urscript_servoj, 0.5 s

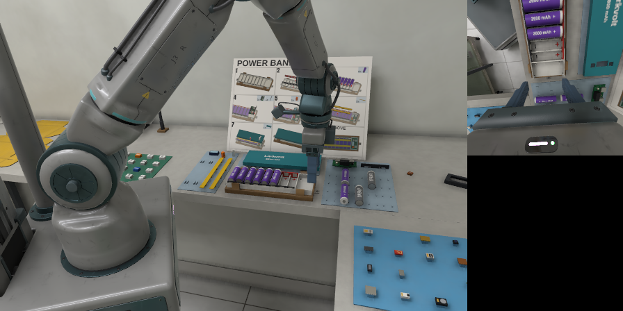R joints 6 39 34 108 -31 42 -106, 516 171 67, -1 0 -100, 47 88 0, 69. Torso joints 526. Base. Camera 221 -529 501, 13 88 -46, 98 -19 -8
servoj([0.0999, 0.6849, 0.5971, 1.8899, -0.5479, 0.7406, -1.8460])
rq_move(95)
set_torso([0.526])
set_base([0.000, 0.000, 0.0000])

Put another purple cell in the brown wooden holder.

servoj([0.1635, 0.8021, 0.5729, 1.7139, -0.5703, 0.8004, -1.9760])
set_base([0.000, 0.000, 0.0002])
